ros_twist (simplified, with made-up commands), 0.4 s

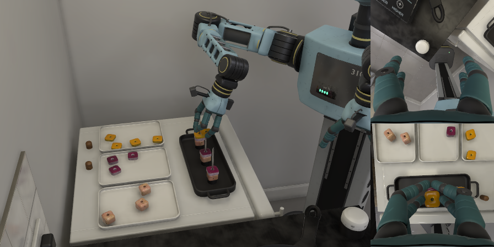R 426 -282 147, 33 -24 -91, -59 -81 0, 0, tips 19 -11 128, 19 6 127, -19 22 130, -19 -22 130. L 398 164 284, 0 0 -100, 0 -100 0, 112, tips 19 66 131, 19 -66 131, -19 -66 131, -19 66 131. Base. Camera 1164 384 837, -59 -59 -56, -70 71 -1

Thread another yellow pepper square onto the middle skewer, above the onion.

right_twist: {linear: {x: 0.001, y: -0.003, z: 0.030}, angular: {x: 0.00, y: 0.00, z: 0.00}}
right_gripper: {position: 0.040}
right_thumb: {thumb_x: 0.000, thumb_y: -0.042, thumb_z: 0.009}
right_index: {index_x: 0.000, index_y: 0.054, index_z: 0.011}
right_middle: {middle_x: 0.000, middle_y: 0.048, middle_z: 0.013}
right_ring: {ring_x: 0.000, ring_y: -0.049, ring_z: 0.013}
left_twist: {linear: {x: 0.001, y: 0.000, z: 0.000}, angular: {x: 0.00, y: 0.00, z: 0.00}}
left_gripper: {position: 0.112}
left_thumb: {thumb_x: 0.000, thumb_y: 0.000, thumb_z: 0.000}
left_index: {index_x: 0.000, index_y: 0.000, index_z: 0.000}
left_middle: {middle_x: 0.000, middle_y: 0.000, middle_z: 0.000}
left_ring: {ring_x: 0.000, ring_y: 0.000, ring_z: 0.000}
cmd_vel: {linear: {x: 0.000, y: 0.000}, angular: {z: 0.000}}
